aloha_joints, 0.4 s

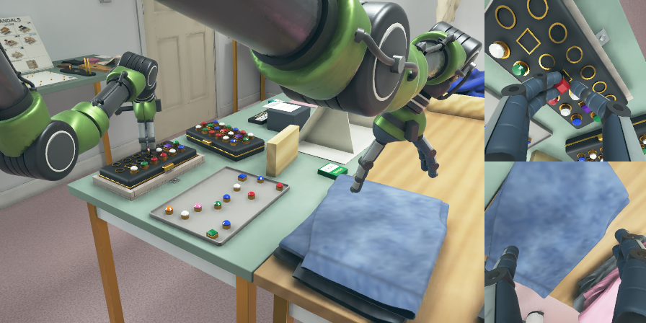R joints -13 58 32 25 -111 38, 722 -21 160, 18 6 -98, 91 -39 15, 126, tips 0 -75 146, 12 74 147, -12 74 147. L joints 38 14 93 -17 -70 -153, 480 570 77, 0 0 -100, 44 90 0, 12, tips 0 15 145, 12 -13 146, -12 -14 147. Torso joints 615. Camera 108 -409 503, 52 74 -42, 82 -57 -1
[0.662, 0.236, 1.621, -0.300, -1.223, -2.679, 0.09, 0.000, 0.015, 0.145, 0.012, -0.013, 0.146, -0.012, -0.014, 0.147, -0.234, 1.015, 0.551, 0.430, -1.933, 0.663, 1.00, 0.000, -0.075, 0.146, 0.012, 0.074, 0.147, -0.012, 0.074, 0.147, 0.615]

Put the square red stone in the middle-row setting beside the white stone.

[0.662, 0.225, 1.613, -0.302, -1.196, -2.680, 0.00, 0.000, 0.008, 0.142, 0.012, -0.008, 0.144, -0.012, -0.006, 0.144, -0.234, 1.014, 0.552, 0.430, -1.934, 0.663, 1.00, 0.000, -0.075, 0.146, 0.012, 0.074, 0.147, -0.012, 0.074, 0.147, 0.615]
